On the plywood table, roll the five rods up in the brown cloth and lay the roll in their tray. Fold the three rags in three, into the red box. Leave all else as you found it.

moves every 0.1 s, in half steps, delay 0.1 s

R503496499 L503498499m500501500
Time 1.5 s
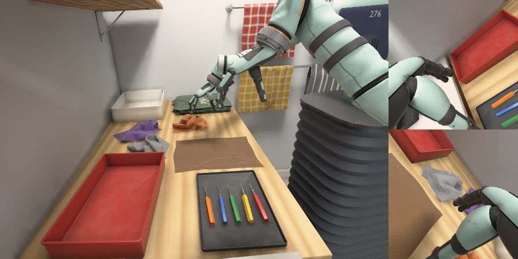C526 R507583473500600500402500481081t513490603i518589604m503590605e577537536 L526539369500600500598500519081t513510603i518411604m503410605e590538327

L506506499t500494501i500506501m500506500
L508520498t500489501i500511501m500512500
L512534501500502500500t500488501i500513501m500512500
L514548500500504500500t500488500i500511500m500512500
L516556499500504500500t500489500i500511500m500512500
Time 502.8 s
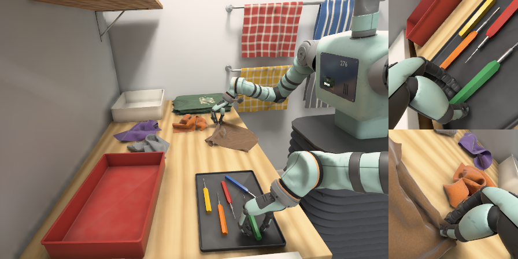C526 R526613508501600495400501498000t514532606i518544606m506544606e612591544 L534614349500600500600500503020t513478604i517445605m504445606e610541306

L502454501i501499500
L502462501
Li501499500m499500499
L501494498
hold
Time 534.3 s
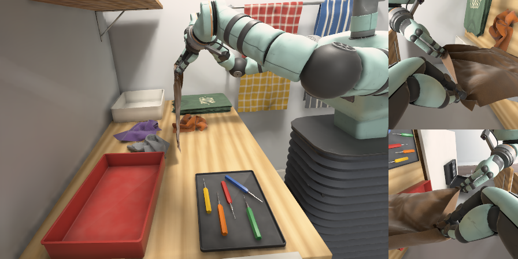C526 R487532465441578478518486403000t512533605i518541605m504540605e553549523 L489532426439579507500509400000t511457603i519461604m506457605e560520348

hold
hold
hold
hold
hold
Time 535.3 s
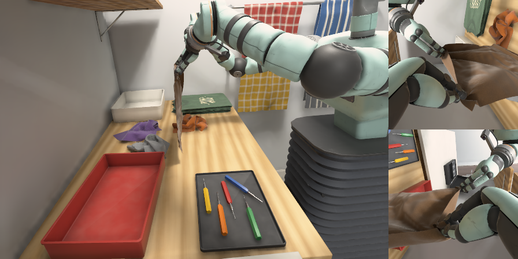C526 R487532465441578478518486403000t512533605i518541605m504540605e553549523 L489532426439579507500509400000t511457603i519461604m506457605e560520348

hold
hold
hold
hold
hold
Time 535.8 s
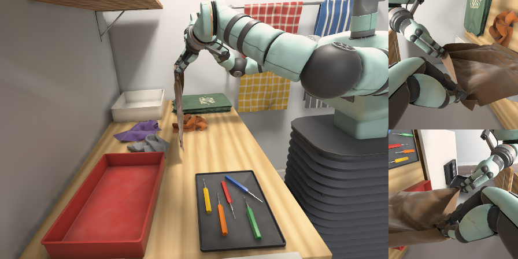C526 R487532465441578478518486403000t512533605i518541605m504540605e553549523 L489532426439579507500509400000t511457603i519461604m506457605e560520348

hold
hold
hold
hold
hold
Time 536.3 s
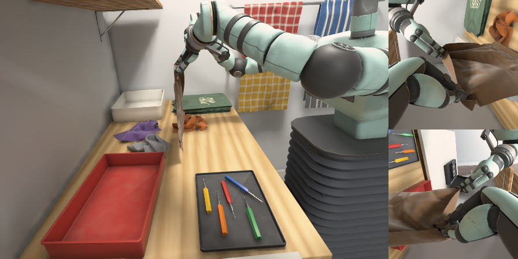C526 R487532465441578478518486403000t512533605i518541605m504540605e553549523 L489532426439579507500509400000t511457603i519461604m506457605e560520348

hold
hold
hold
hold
R493504495501500503500 L495504494499500502500
R482512490501500506500 L484514489498500506500
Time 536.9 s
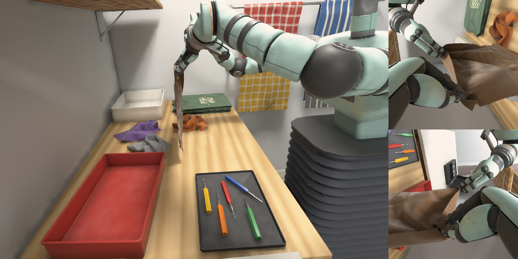C526 R487532465441578478518486403000t512533605i518541605m504540605e553549523 L489532426439579507500509400000t511457603i519461604m506457605e560520348

R471522485500500507500 L473524483499500509500
R469530481499500509500 L470530480499498509500
R480536484499500504500 L481538482
R495540489501502498500 L496544488501500498500
R514542497502502494500 L515544496502500494500
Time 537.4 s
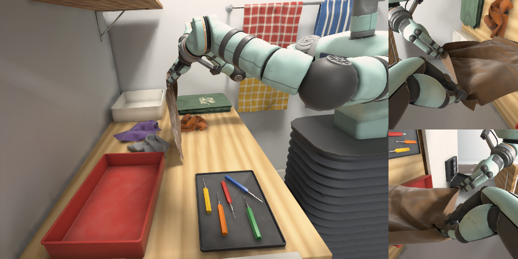C526 R480540461437575478519487403000t512533605i518541605m504540605e552553517 L482540422434575506501508400000t511457603i519462604m506457605e560526348

R528542502501500491500 L529542501500500490500
R537538503501500488500 L535538502501500488500
R539536503501500488500 L539536503501500488500
R539534503501498488500e516528509 L541532504501500488500
R539532503501498488500 L541532504502500487500
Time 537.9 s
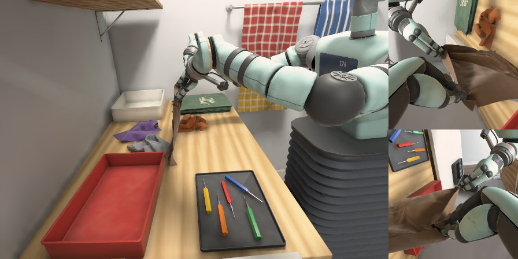C526 R487552461444580479517487402000t512533605i518541605m504540605e557561521 L489552422441581506501509400000t511457603i519462604m506457605e562532343

R542532502502500487500 L540534501502500487500e509508487
R541534504502500487500 L542534502501500488500
R541534504502500490500 L543532505501500488500
R541534504502500487500 L541532504502500487500
R541532504502498487500 L539532503502502487500
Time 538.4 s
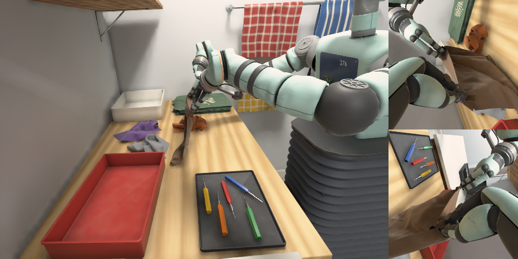C526 R498563462453586481515486402000t512534605i518541605m504540605e563568526 L500563423451587507503510401000t511457603i519462604m506457606e564534339

R539532503501498488500 L541534504501502488500
R539532503501500488500 L541534504501500488500
R541532504502500487500 L542532502502500487500
R541534504502500487500e520522509 L542532502504500488500
R541534504501500488500e522524508 L541534504502500490500
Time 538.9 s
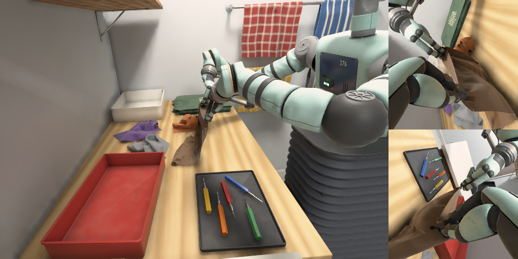C526 R509573463463591482514486402000t512534605i518541605m504540605e569573531 L512573424461592509504511401000t511457603i519462604m506457606e567539336

R541532504502500490500e522520510 L541534504501500488500
R541532504504500488500 L541532504501500488500
R540534501504498488500 L541534504501500488500
R540534501502498490500 L541534504500500490500
R541534504502500490500 L539534503500500490500
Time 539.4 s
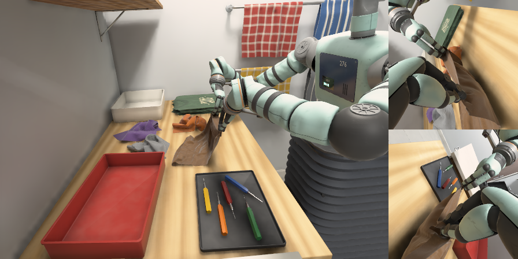C526 R521583464474595484512487402000t512533605i518541605m504540605e576579534 L523583425471595510505512401000t511457603i519462604m506457606e569543334

R541534504502500490500 L541534504501500488500
R539534503502500490500 L541534504501500488500
R539534503502500490500 L540534501498500489500
R539534503502500490500e528520502 L540534501500500490500
R539534503502500490500 L541534504500500490500
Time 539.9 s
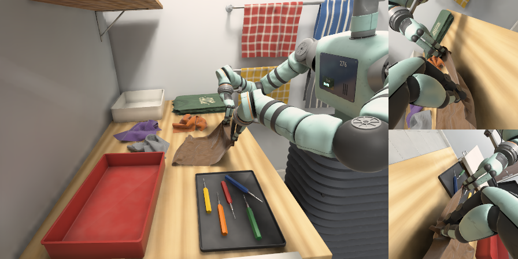C526 R532594465483597486511487401000t512533605i518541605m504540605e584583538 L534594426481598510507511401000t511457603i519462604m506457606e571549332

R540534501502500490500 L541534504500500490500
R541534504502500490500 L541534504500500490500
R541534504502500490500 L541534504501500488500
R539534503502500490500 L541532504501500488500
R540534501504500491500 L541532504497500491500
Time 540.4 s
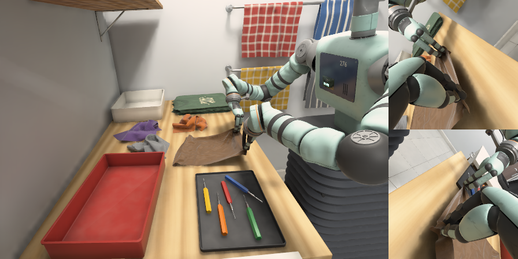C526 R543604466492599488509489401000t512533605i518541605m504540605e592587540 L545604427491599510508510401000t511457603i519462604m506457606e574555332

R540530501507500490500e524512500 L539532503494500491500
R532522503507500493500 L532524503496500492500
R523516502505500496500 L523514502499500494500
L514506500
R504500501
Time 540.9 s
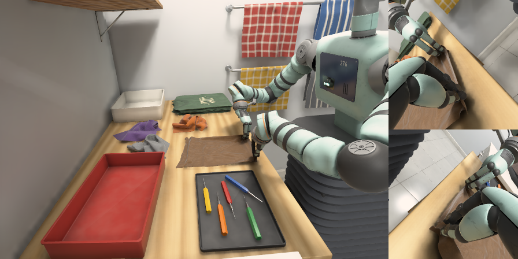C526 R553612467499600493508493401000t512533605i518541605m504540605e599590540 L555612428499600507509507401000t511457603i519462604m506457606e576560333

hold
hold
R491480499497500501500 L490482498502500504500
R478460497493500503500 L477462494505502506500
R465444495491500506500 L467446492507502507500
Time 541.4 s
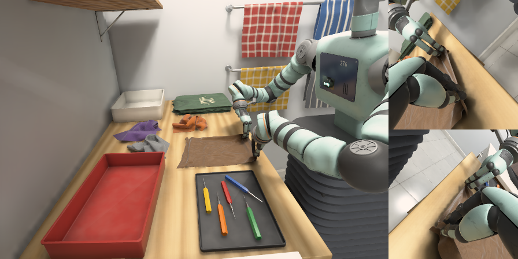C526 R551610467499600491508491401000t512533605i518541605m504540605e598590541 L553610428497600508509509401000t511457603i519462604m506457606e576559332

R456434494489500509500 L457434492508500510500
R452432491492500512500e454480490 L452430491504500512500
R452432491496500512500e449476486 L451432490501500513500
R451432493499500512500e446470487 L450432492499500512500
R450432492499500512500 L450432492499500512500
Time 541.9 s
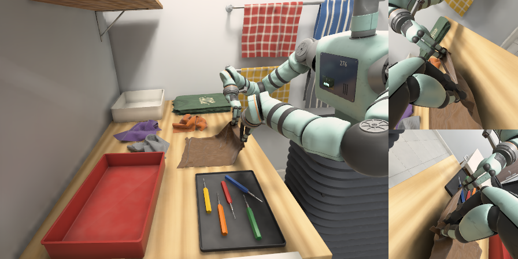C526 R538592464490598485510486402000t512533605i518541605m504540605e586583540 L540592426487598512507513401000t511457603i519462604m506457606e573549330

R450432492498500513500 L451430490498500513500
R451432490498500513500 L451432490498500513500
R451432490498500513500 L450432492499500512500
R451432490498500513500 L451432493499500512500
R450432492498500513500e458466473 L450432492498500513500
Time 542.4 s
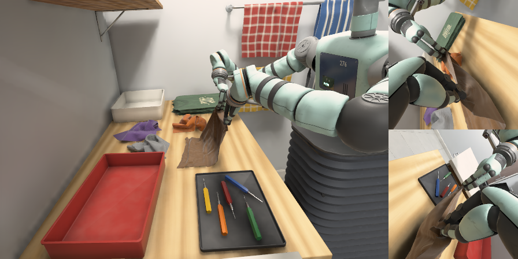C526 R523574462479596484512486402000t512533605i518541605m504540605e572572536 L525574423476597511505512401000t511457603i519462604m506457606e570538332

R450432492497500515500 L450432492499500516500
R451432490496502519500 L452432491499500519500
R452432491498502520500 L452434491498500520500
R451432493498500520500 L450432492497498522500
R450434492497500522500 L450432492497498522500
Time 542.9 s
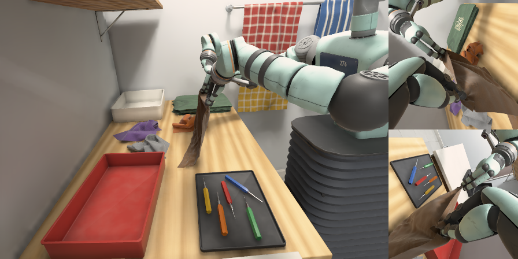C526 R507555459464592482514486402000t512534605i518541605m504540605e561562530 L510555421461592509503511401000t511457603i519462604m506457606e567530335

R451434490497500522500 L450432492498500520500
R451434490497502522500e472470463 L451434490498500520500
R448436491497502522500e474472460 L448438491497500522500
R442444492498500523500e475472459 L442442492497500522500
R434458493498500523500 L435458492498500520500
